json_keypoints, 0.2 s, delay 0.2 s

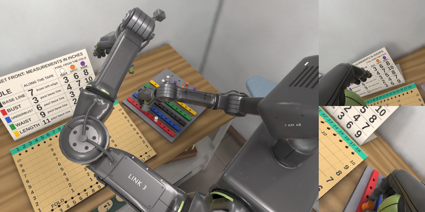R 552 -124 49, 0 0 -100, 100 -2 0, 2, tips 15 33 124, 16 57 125, 7 45 64, -10 42 57, -22 41 52. L 555 3 430, 0 0 -100, -100 0 0, 96, tips 15 12 123, 21 -106 124, 4 -106 125, -13 -107 122, -28 -104 102. Base. Camera 98 374 988, 35 -48 -81, -74 -67 7
{"right": {"points": [551.8, -123.3, 169.2, 541.2, -123.6, 49.1, 563.6, -124.0, 49.2], "thumb": [15.3, 33.5, 124.2], "index": [16.0, 56.8, 125.3], "middle": [6.7, 44.9, 63.6], "ring": [-10.4, 42.1, 56.8], "little": [-21.6, 41.1, 51.8]}, "left": {"points": [555.5, 3.2, 550.0, 497.2, 3.3, 430.1, 613.2, 3.4, 429.9], "thumb": [15.0, 12.0, 123.1], "index": [21.1, -105.6, 124.2], "middle": [3.9, -106.2, 125.3], "ring": [-12.6, -106.9, 121.5], "little": [-28.2, -104.4, 102.2]}, "base": [0.0, 0.0, 0.000]}

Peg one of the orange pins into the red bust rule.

{"right": {"points": [551.6, -123.8, 159.8, 541.9, -124.3, 39.8, 562.0, -124.6, 39.9], "thumb": [16.2, 45.4, 120.7], "index": [18.0, 45.1, 120.7], "middle": [6.6, 45.0, 63.6], "ring": [-10.7, 42.4, 56.5], "little": [-21.4, 41.6, 51.3]}, "left": {"points": [555.3, 3.1, 550.1, 497.0, 3.4, 430.2, 613.0, 3.4, 429.9]}}
